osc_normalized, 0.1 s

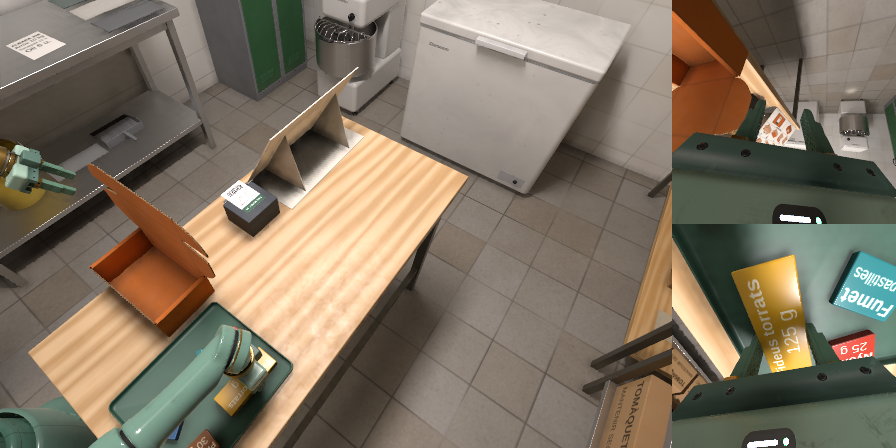R 666 -426 18, 0 1 -100, -13 99 1, 57. L 625 228 205, 58 -23 -78, 36 93 0, 50. Base. Camera 657 -716 911, 42 41 -81, 71 -71 0

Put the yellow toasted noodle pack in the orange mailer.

[-0.002, 0.005, 0.112, 0.000, 0.000, 0.000, 0.14, 0.000, 0.000, 0.000, 0.000, 0.000, 0.000, 0.10, 0.000, 0.000, 0.000]
